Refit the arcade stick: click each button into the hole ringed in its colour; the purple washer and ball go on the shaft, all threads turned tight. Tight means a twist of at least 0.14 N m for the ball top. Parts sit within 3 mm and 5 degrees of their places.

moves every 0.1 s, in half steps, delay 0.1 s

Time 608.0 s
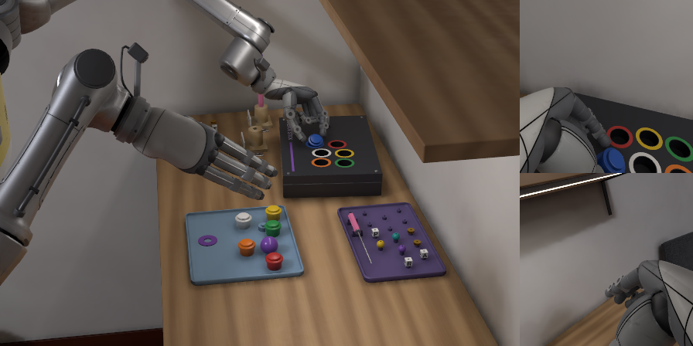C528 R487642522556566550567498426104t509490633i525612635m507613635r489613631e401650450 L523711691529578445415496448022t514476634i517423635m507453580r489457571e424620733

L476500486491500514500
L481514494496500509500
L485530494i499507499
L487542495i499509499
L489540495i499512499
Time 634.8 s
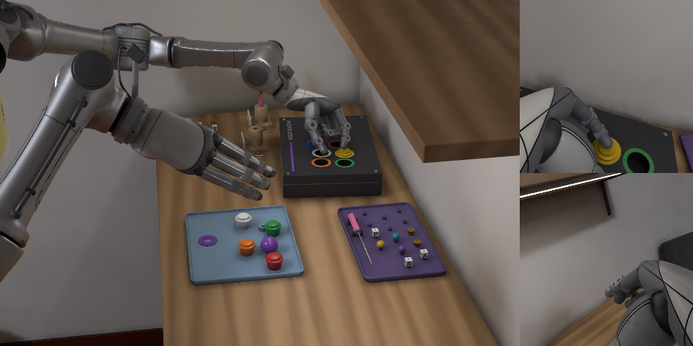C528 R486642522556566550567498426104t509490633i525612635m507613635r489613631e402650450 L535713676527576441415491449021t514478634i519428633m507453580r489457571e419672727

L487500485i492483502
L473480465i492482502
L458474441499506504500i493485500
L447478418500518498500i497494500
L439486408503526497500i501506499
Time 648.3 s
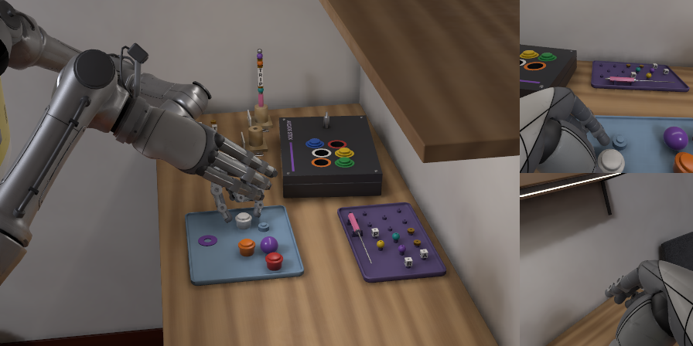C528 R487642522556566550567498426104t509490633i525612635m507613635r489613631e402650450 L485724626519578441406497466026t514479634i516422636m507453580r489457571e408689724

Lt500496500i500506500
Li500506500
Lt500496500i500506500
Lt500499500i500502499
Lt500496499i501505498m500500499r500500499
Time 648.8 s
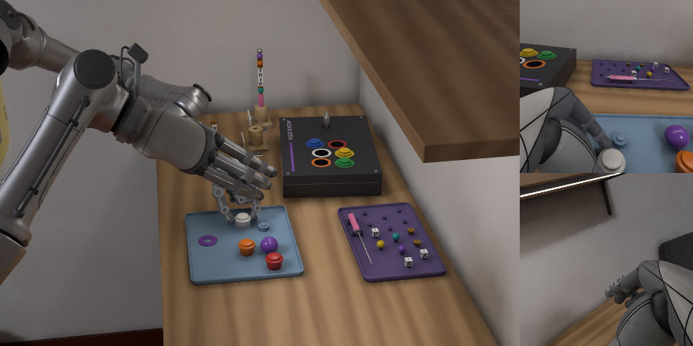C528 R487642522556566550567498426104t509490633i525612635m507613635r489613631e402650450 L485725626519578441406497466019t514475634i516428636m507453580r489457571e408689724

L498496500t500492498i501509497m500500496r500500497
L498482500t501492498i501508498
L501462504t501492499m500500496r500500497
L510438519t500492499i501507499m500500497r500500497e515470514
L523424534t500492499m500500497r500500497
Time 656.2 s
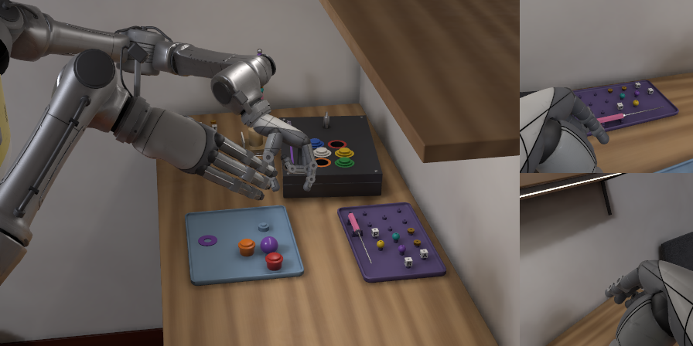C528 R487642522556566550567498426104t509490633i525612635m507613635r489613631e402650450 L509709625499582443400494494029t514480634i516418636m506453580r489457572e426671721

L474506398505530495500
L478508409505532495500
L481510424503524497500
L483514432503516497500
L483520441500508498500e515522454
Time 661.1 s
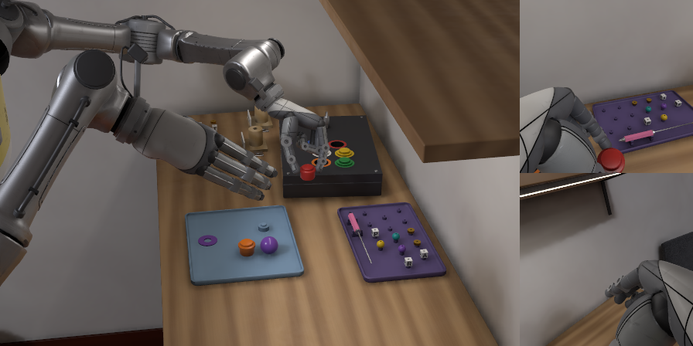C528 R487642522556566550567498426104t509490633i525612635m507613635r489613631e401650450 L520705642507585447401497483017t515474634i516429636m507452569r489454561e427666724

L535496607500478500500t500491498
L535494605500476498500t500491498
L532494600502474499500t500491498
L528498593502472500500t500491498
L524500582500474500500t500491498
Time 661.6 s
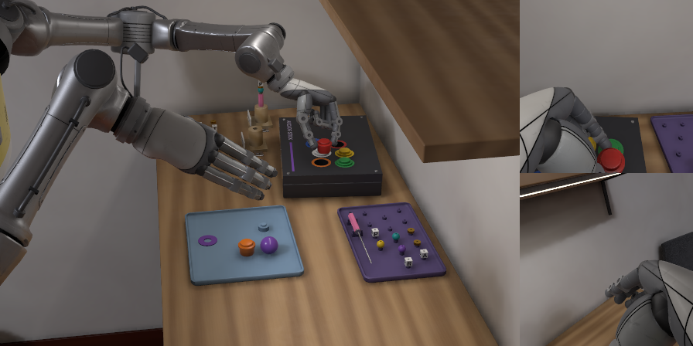C528 R487642522556566550567498426104t509490633i525612635m507613635r489613631e401650450 L530704669517585450407497463017t515474634i516429636m507452569r489454561e422662730

L523504569500482498500t500491498
L520508562500490498500t500491498i502510498
L518512555t500491498
L511516540t500491498
L505518522t500491498
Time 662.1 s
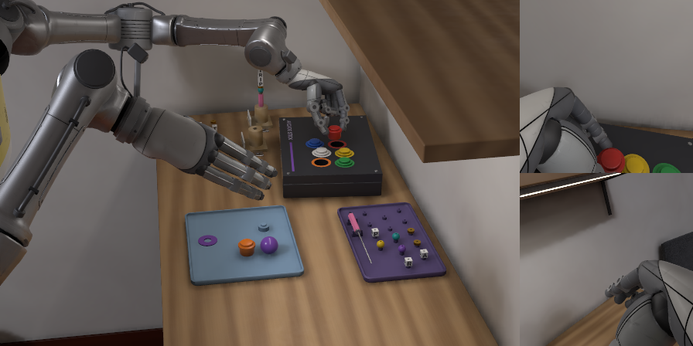C528 R487642522556566550567498426104t509490633i525612635m507613635r489613631e401650450 L536706687524585453413497450017t515474634i517429636m507452569r489454561e420661732

L502512509t500491498
Lt500490498
Lt500490498
Lt500490498
Lt500491498
Lt500491498
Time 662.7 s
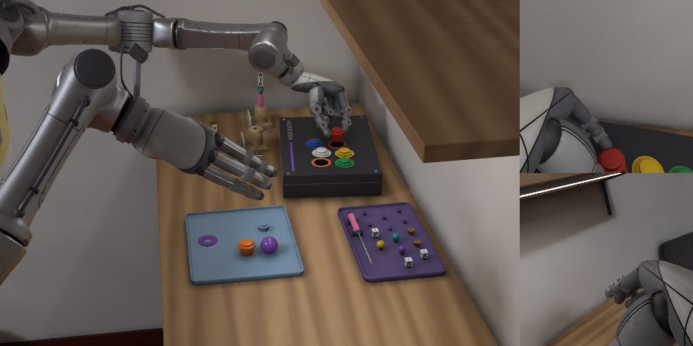C528 R487642522556566550567498426104t509490633i525612635m507613635r489613631e401650450 L538709690524585453413497450017t515474634i517429636m507452569r489454561e420662731

L497498497t500490498
Lt500490498
Lt500490498
Lt500490498
Lt500490498
Lt500490498
L500498500t500491498
L502502500t501490498
L502506500t501490498
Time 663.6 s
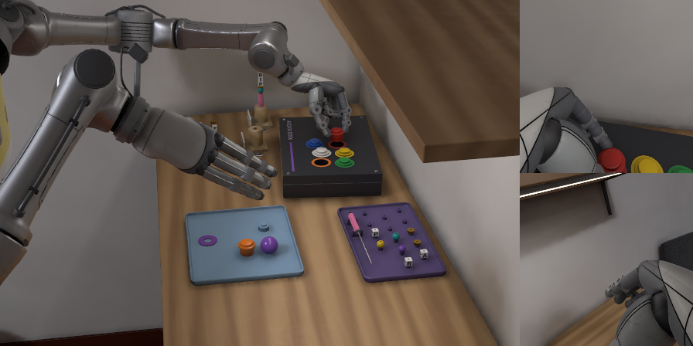C528 R487642522556566550567498426104t509490633i525612635m507613635r489613631e401650450 L538709690524585453413497450017t515474634i517429636m507452569r489454561e420662731

L500512502t501490498
L498514501t501491498
L498516501t501491498
L498512500t500495499i500505499
L498506500t500500501i500500501
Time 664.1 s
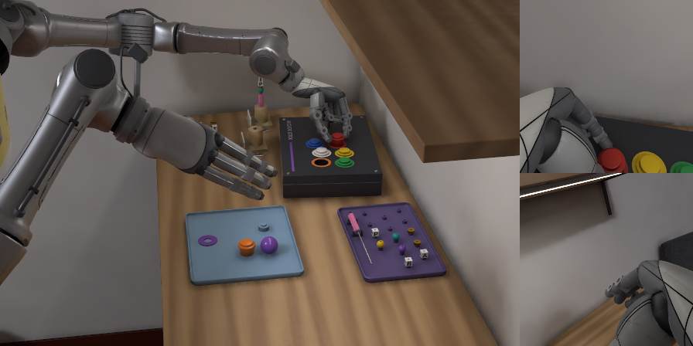C528 R487642522556566550567498426104t509490633i525612635m507613635r489613631e401650450 L538713690524585453413497450017t515474634i517429636m507452569r489454561e421664730

L498502500t500501500i500499500
hold
Lt500501499i500499499
hold
Lt499505500i500495500m500500501
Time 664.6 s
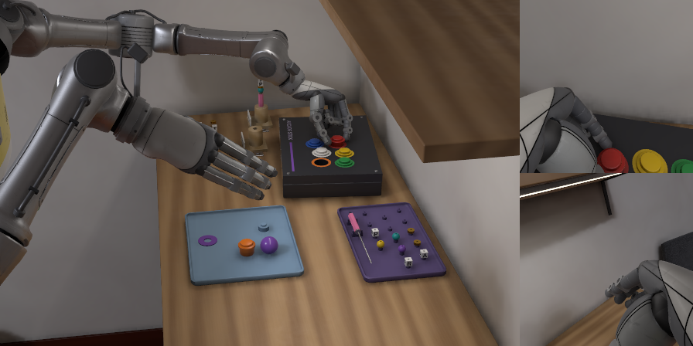C528 R487642522556566550567498426104t509490633i525612635m507613635r489613631e401650450 L538714690524585453413497450020t514476634i517427636m507452569r489454561e421665730

Li500493500m500501505r500502505
Lt500503500m500500506r500503507
Lt500499500i500498499m500500507r500502507
L496490499m500500506r500501505
L494476499m500501505r500500503
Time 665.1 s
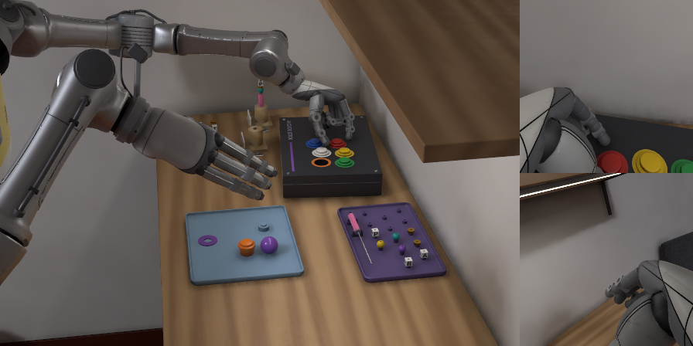C528 R487642522556566550567498426104t509490633i525612635m507613635r489613631e401650450 L538714690524585453413497450027t514479634i517421635m507452576r489456568e421665730

L485472494497500505500t500499500r500500502e500494502
L468480486492500515500
L465498482492500517500m500500501
L474514488493500513500
L487526493
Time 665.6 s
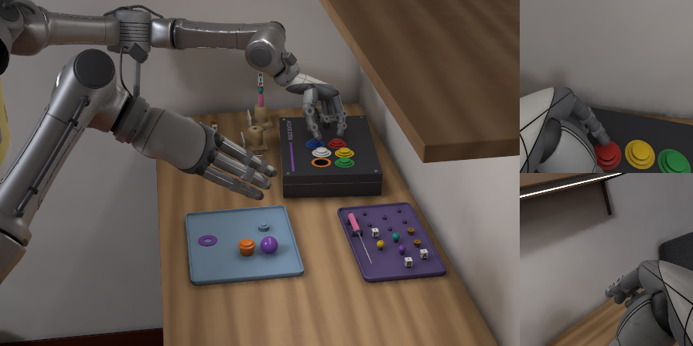C528 R487642522556566550567498426104t509490633i525612635m507613635r489613631e401650450 L532710687518584449414488450025t514478634i517421635m507453580r489457571e419663732

L494530499
L495540497i499500501
L495548497i498499501
L495550495
Li497497502
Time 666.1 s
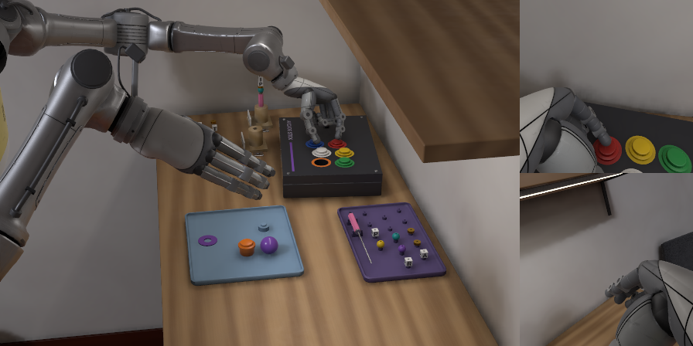C528 R486641522556566550567498426104t509490633i525612635m507613635r489613631e402650450 L532712688520584449414490450024t514478634i518423634m507453580r489457571e419664731

L493548494i496496502
hold
Li495494502
L492540492t500502500i495490502
L491524494i494489502
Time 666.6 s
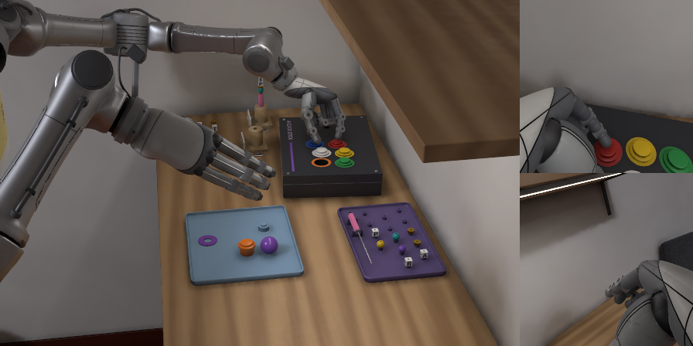C528 R486642522556566550567498426104t509490633i525612635m507613635r489613631e402650450 L533712688521584449414491450023t514478634i518425634m507453580r489457571e419665731

L485506484i494488502
L477484468i495488501
L464474442497498505500
L453476419498492500500i499498499
L444484407499488496500i502505499e499510498
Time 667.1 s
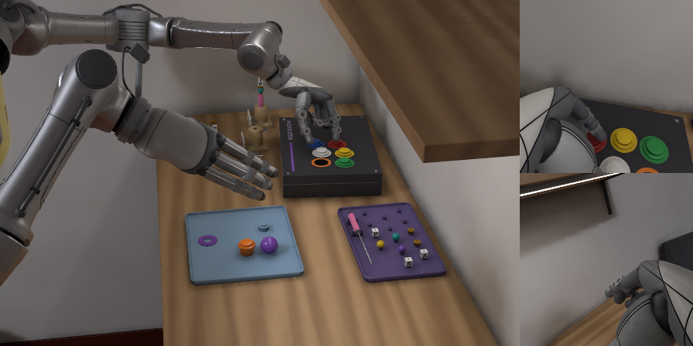C528 R488642522556566550567498426104t509490633i525612635m507613635r489613631e402650450 L528709679518584449415487449032t514480634i514411636m507453580r489457571e418662733

L441496402497486495500i502507499
L442504404497486495500
L444506405499488496500i501503500
L444506405499488496500
L443506403499488496500
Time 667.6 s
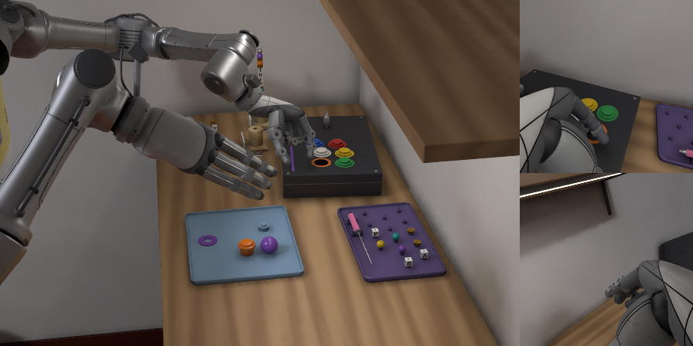C528 R487642522556566550567498426104t509490633i525612635m507613635r489613631e402650450 L513708655529582451421491439028t514480634i516418635m507453580r489457571e419667730

L443506403499488496500
L444506405501490496500e532548440
L444506405501488496500
L443508403499488496500
L446508407499486494500e549516423
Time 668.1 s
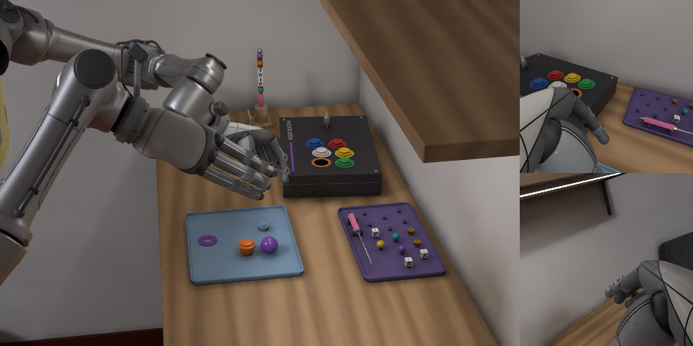C528 R487642522556566550567498426104t509490633i525612635m507613635r489613631e402650450 L499710630538580454428494430028t514480634i516418636m507453580r489457571e427678717

L447510410499484494500e571474424
L453512421499486494500e577450425
L462516436501490496500e563456432
L467518447e545472441
L472524454e533482448
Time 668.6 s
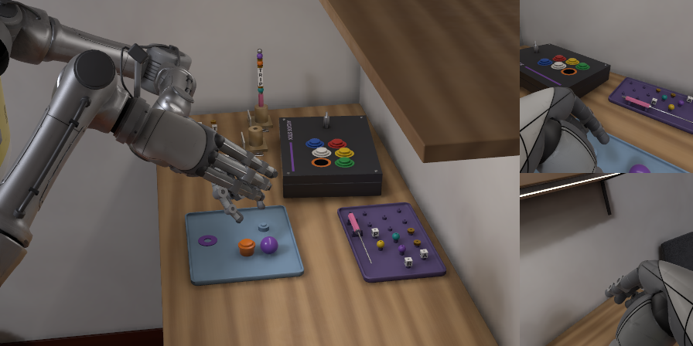C528 R487642522556566550567498426104t509490633i525612635m507613635r489613631e402650450 L488713609548577459437498423028t514480634i516418636m507453580r489457571e442674698

L477528466500500502500e522490458
L486526480e514492475
L494518492e507494489
hold
hold
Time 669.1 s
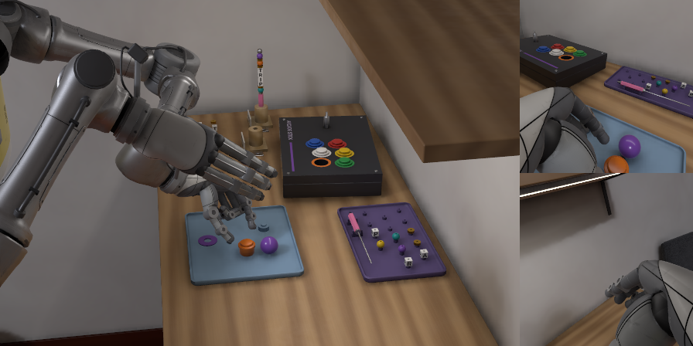C528 R487642522556566550567498426104t509490633i525612635m507613635r489613631e402650450 L484719603547578459437497423028t514480634i516418636m507453580r489457571e447671688

hold
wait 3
L497500503
hold
hold
hold
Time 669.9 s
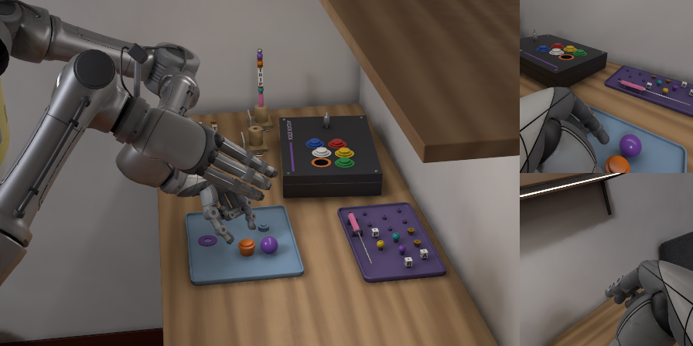C528 R487642522556566550567498426104t509490633i525612635m507613635r489613631e402650450 L484719603547578459437497423028t514480634i516418636m507453580r489457571e447671689

L505506497
L510512494e506496491
L510518494e507494489
L505518495t500499500i500502500e507494489
L505516497t501496500i500506500e504496491
L502514499e504496493
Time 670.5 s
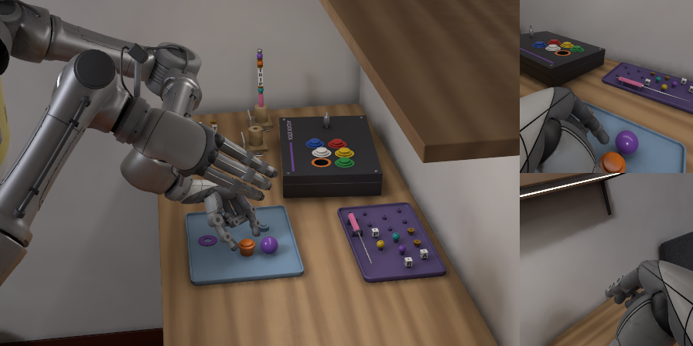C528 R487642522556566550567498426104t509490633i525612635m507613635r489613631e402650450 L486723601547578459437497423028t514480634i516418636m507453580r489457571e448670687

L500508500t501496500i500506500e506492493
Lt501496500i500506500e508488494
Li500506500
Lt501496500i500506500
Lt500499500i500503499
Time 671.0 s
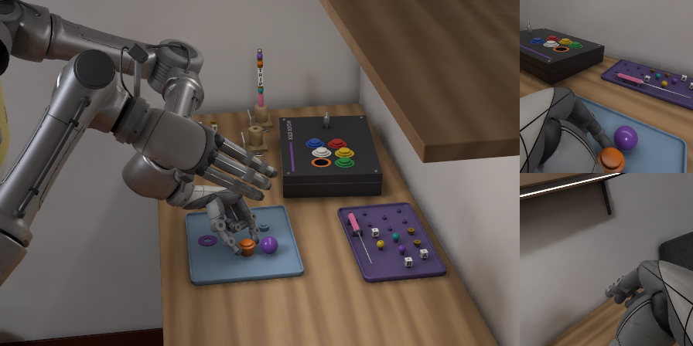C528 R487642522556566550567498426104t509490633i525612635m507613635r489613631e402650450 L487725601547578459437497423018t514474634i516427636m507453580r489457571e450668685

Lt500495499i500506498m500500498r500500499
L498496500t500492498i501508497m500500496r500500497
L498482500t501492498i501507498e512474494
L501464504t500491498i501507498m500500497r500500497e522446495
L510444521t501491499i501507499m500500497r500500497e522424511
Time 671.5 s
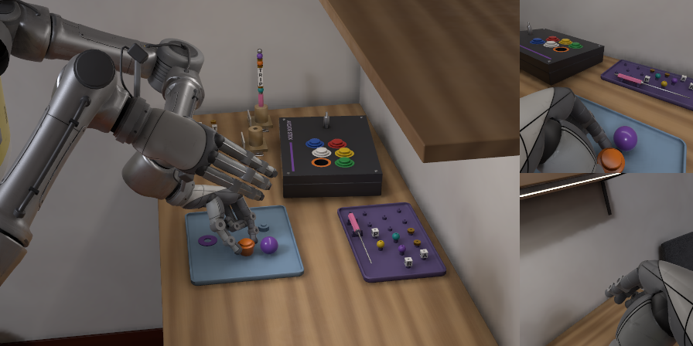C528 R487642522556566550567498426104t509490633i525612635m507613635r489613631e402650450 L487724601547578458437497423017t515474634i516429635m507453577r489456568e450666685

L521432542t501492499m500500497r500500497e510426537
L536438566500506500500
L548454585500512500500t500492498i501509498m500500497r500499497
L552470596500516500500
L555478599500516500500t500492498m500500497r500499497
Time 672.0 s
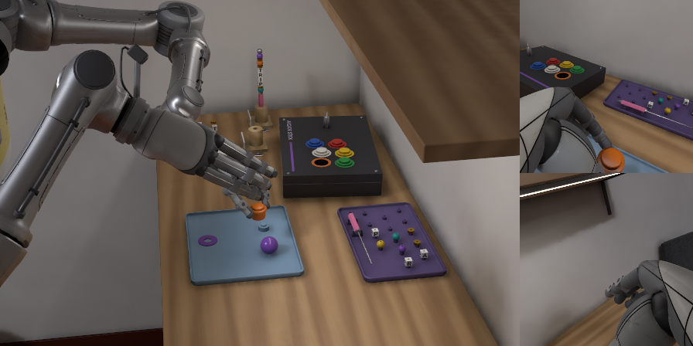C528 R487642522556566550567498426104t509490633i525612635m507613635r489613631e402650450 L494710613546578457434497425017t515473634i516428636m507453573r489456565e451648698

L555484599500514500500
L556486597500514500500t500492499i501508498m500499498r500499498
L555490599500512500500
L555490599498512500500
L555490599498514500500t500492498m500499499r500499500
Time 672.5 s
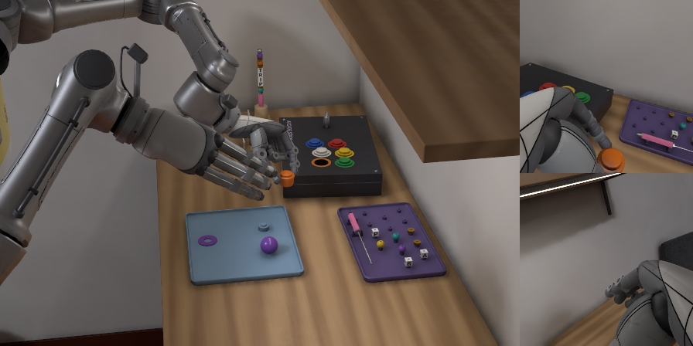C528 R487642522556566550567498426104t509490633i525612635m507613635r489613631e401650450 L509706638539578452425497434017t515474634i516429635m507452569r489455561e438637720

L554492595500516498500t500492498
Re504502501 L548496585500516498500t500492498e473472527
L541500573500512500500t500492498e487476513
L533504561500506500500t500492498
L529510552t500492498
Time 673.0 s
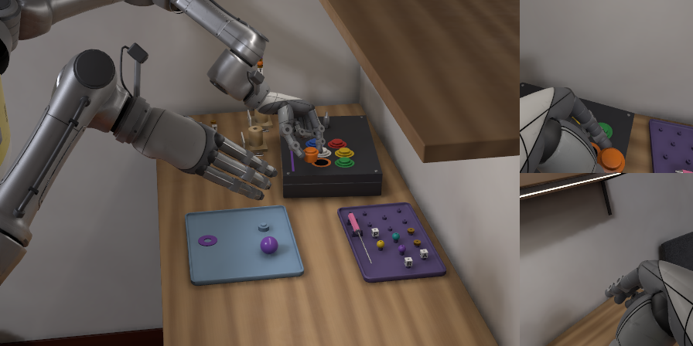C528 R487642522556566550567498426104t509490633i525612635m507613635r489613631e401650450 L522706660533578447417497445018t515474634i516429635m507451569r489454561e429630730

L518516537t500492498
L510516521t500492499
L502510509t500492499
Lt500492499
Lt500492498
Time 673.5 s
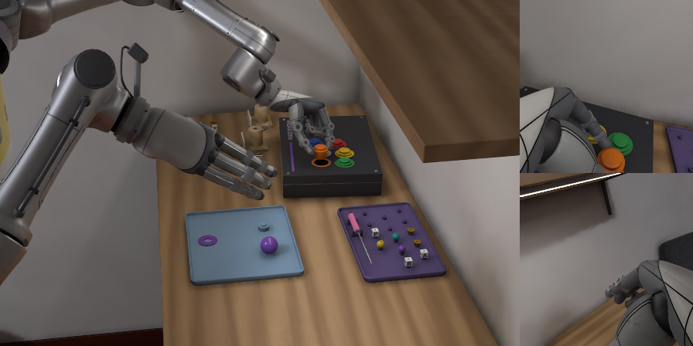C528 R487642522556566550567498426104t509490633i525612635m507613635r489613631e401650450 L527709669532578446416497445018t515474634i516429635m507451569r489454561e428631730

Lt500492498
Lt500492498
Lt500492498
Lt500492498
L499498498t500492499
Lt500492499
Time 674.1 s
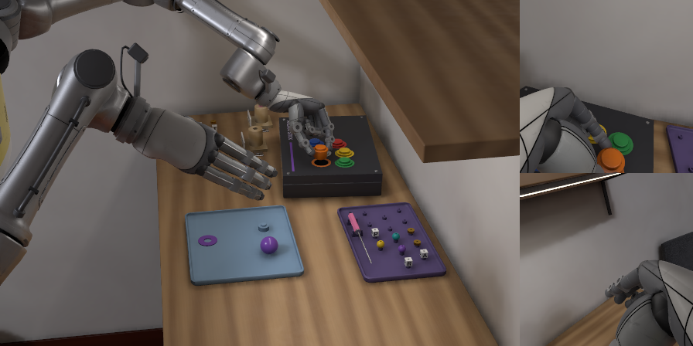C528 R487642522556566550567498426104t509490633i525612635m507613635r489613631e401650450 L527709669532578447416497445018t515474634i516429635m507451569r489454561e428631731

L498498500t500492499
Lt500492498
Lt500492498
L498500501t500492498
L500504502t500492498
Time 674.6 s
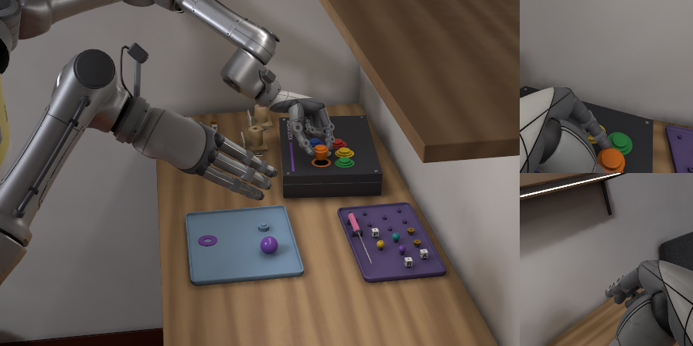C528 R487642522556566550567498426104t509490633i525612635m507613635r489613631e401650450 L527709668532578447416497445018t515474634i516429635m507451569r489454561e428631730

L501508502t500492498
L500512502t500492499
L498514501t500492499
L498514501t500492499
L498512501t500496499i501504499
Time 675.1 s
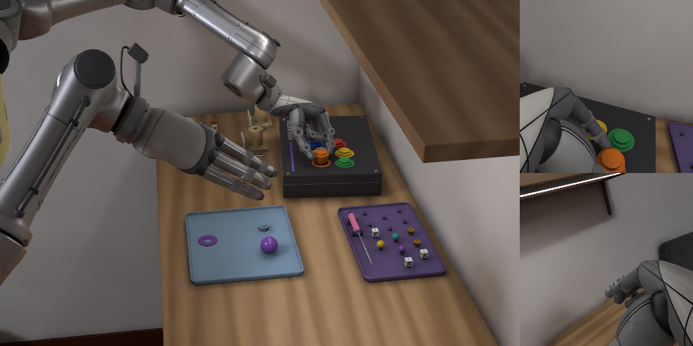C528 R487642522556566550567498426104t509490633i525612635m507613635r489613631e401650450 L527712669532578447416497445018t515474634i516429635m507451569r489454561e429633730

Lt500500499i500500501
L498502500t500501500i500499500
L498502500
Lt500501500i500499499
Lt500501500
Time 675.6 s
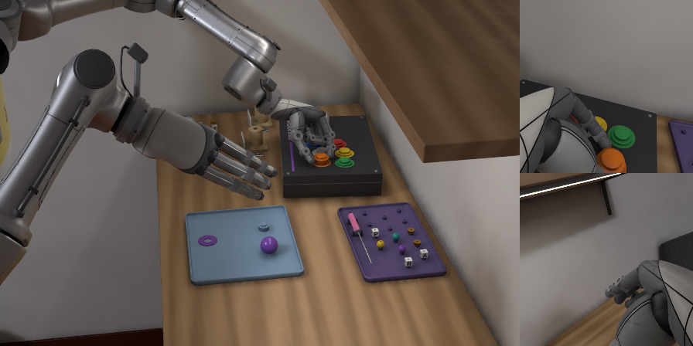C528 R487642522556566550567498426104t509490633i525612635m507613635r489613631e401650450 L527714669532578447416497445020t514476634i516427636m507451569r489454561e429634730

Lt499504500i500496500
Li500496500m500500501r500500501
Lt500502500i500495500m500501505r500502505
L498490501m500502508r500501506
L496476501t500499500m500502508r500501506
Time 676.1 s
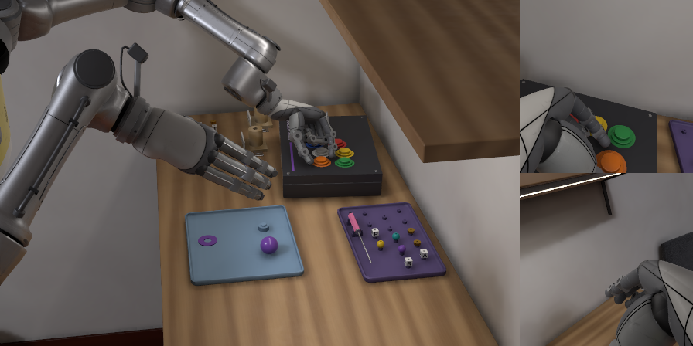C528 R487642522556566550567498426104t509490633i525612635m507613635r489613631e401650450 L527714669532578447416497445026t514479634i516422635m507452571r489455564e429634730

L485472494495500503500m500500506r500501505
L469480483491500512500m500500504r500502504
L466496480488502516500r500501503
L476512488493502513500
L487526495497500505500
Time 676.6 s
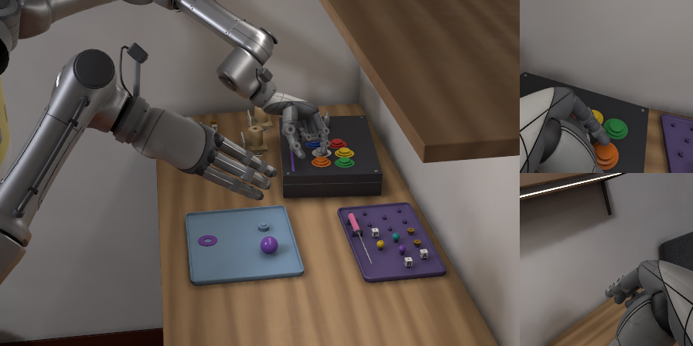C528 R487642522556566550567498426104t509490633i525612635m507613635r489613631e401650450 L522710666526577442417488446025t514478634i516421635m507453580r489457571e428630731

L494532499e510516492
L494540499
L495546497
L493548494i497498501
hold
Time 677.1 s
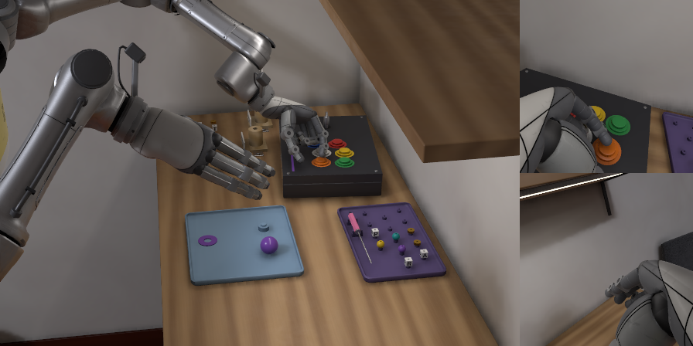C528 R486641522556566550567498426104t509490633i525612635m507613635r489613631e402650450 L522712666529576442417490445023t514478634i520424634m507453580r489456571e428632731

L492546492i495495502
hold
Li494493503
L490536489t500501500i493490503
L490520489i492488503
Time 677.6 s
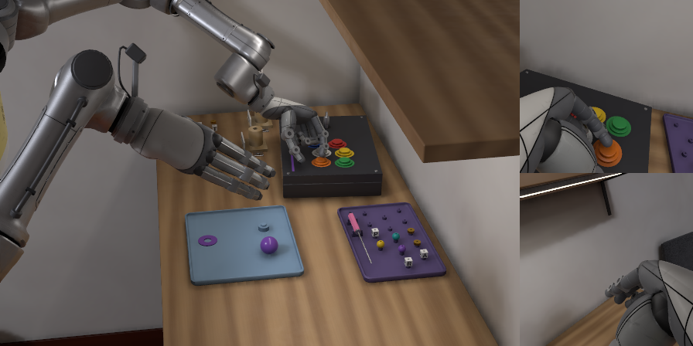C528 R486641522556566550567498426104t509490633i525612635m507613635r489613631e402650451 L522712667530576442417491445023t514478634i520426634m507453580r489456571e428633731

L488500489i492488502
L488476489i492489500
L486466489i494491499
L483466486i498498499
L480480487i501505499
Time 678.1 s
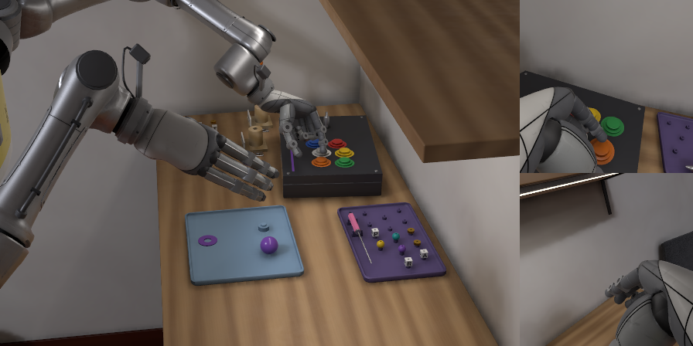C528 R488642522556566550567498426104t509490633i525612635m507613635r489613631e402650450 L520707664526577442417487446030t514479634i514412636m507453580r489456571e427628731

Li502507499
L496498499
hold
Li501501500
hold
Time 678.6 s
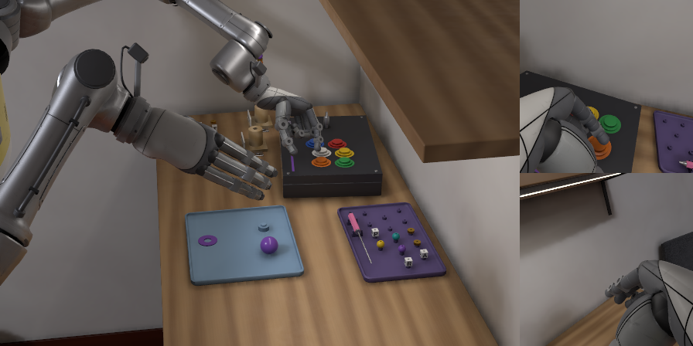C528 R487642522556566550567498426104t509490633i525612635m507613635r489613631e401650450 L518706663525577442417486446027t514479634i516419635m507453580r489456571e427627732

hold
Lt500503501i500496501
Lt498513502i500485502
Lt496523501i499475500
Lt496526499i500475498
Lt497519497i500484497
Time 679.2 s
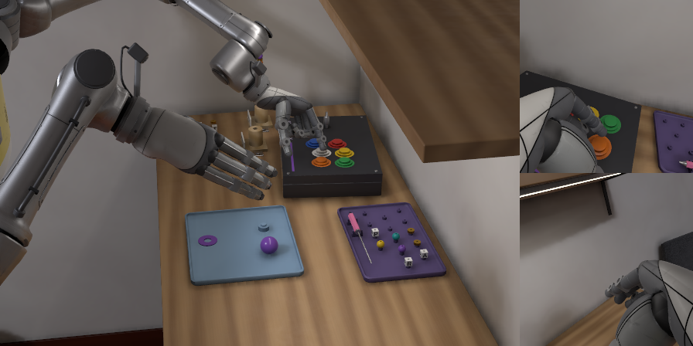C528 R487642522556566550567498426104t509490633i525612635m507613635r489613631e401650450 L518706663525577442417486446054t511496636i516399637m507453580r489456571e427627732

hold
hold
hold
L488494491t500499500i500504501
L476490480500502500500t501495501i500508501
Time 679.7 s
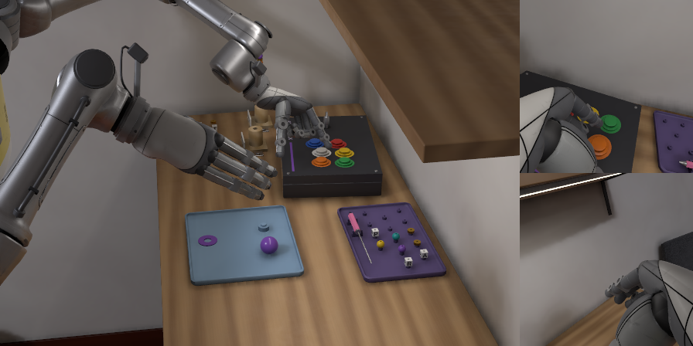C528 R487642522556566550567498426104t509490633i525612635m507613635r489613631e401650450 L518706663525577442417486446073t509510633i516388634m507453580r489456571e427627732

L466492470502506499500t501492501i500510501
L462498462506510499500t501490500i500510500e505494495
L465502465513520497500t502489500i500510499e511490490
L470504468517528496500t502490499i500511495
L470504470519532496500t502490496i500511492
